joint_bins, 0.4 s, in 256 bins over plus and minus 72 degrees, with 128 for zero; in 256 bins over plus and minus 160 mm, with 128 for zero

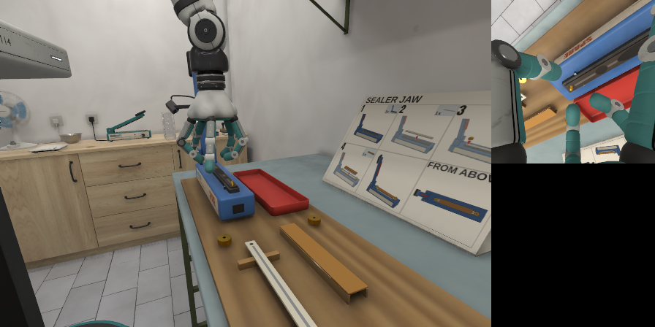R joints 12 47 110 0 24 -17, 527 -95 141, -1 0 -100, 99 11 -1, 43, tips 0 -33 135, 110 -36 131, 17 23 133, -16 21 133, -113 -37 129. Torso joints 868. Camera 473 -615 266, 22 94 -25, 97 -24 -4

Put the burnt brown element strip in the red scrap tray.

122 127 129 128 128 134 56 128 127 128 128 128 129 127 127 127 129 127 127 128 128 128 128
